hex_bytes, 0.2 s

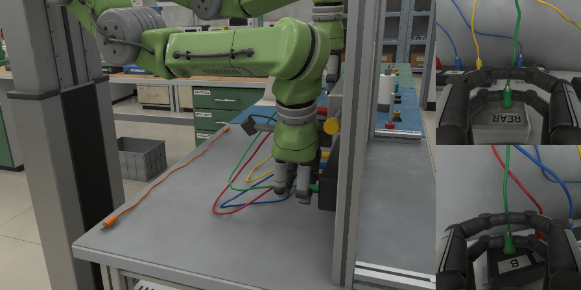R 124 310 618, 9 97 24, 39 -25 88, 0, tips 18 -5 128, 18 5 128, -18 12 128, -18 -11 129. L 216 192 832, 0 100 1, 36 -1 93, 0, tips 19 5 129, 18 -4 128, -18 -13 128, -18 10 129. Base. Camera 395, -2 33 94, 100 5 0

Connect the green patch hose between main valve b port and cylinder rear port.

800800800800800800FFF8008008008008008008008008008008008007F08007DD800800800FEF800800800800800800800800800800800800800800800
